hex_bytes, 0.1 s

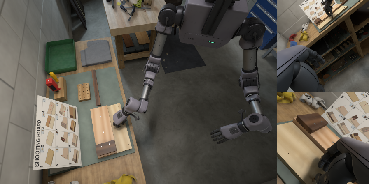R -98 1055 335, 1 100 -1, -87 0 -49, 13, tips 15 34 123, 22 61 125, 5 61 125, -11 40 66, -27 37 59. L 531 948 249, 0 100 0, 97 0 24, 88, tips 15 5 124, 25 -98 126, 5 -98 125, -15 -99 122, -38 -94 107. Base. Camera 1109, 2 87 49, 100 -2 0

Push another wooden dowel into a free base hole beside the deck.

814822799800800800D8B80080080080080080080080080080080080080080080080080080080080080014E800800800800800800800800800800800800800800800800800800
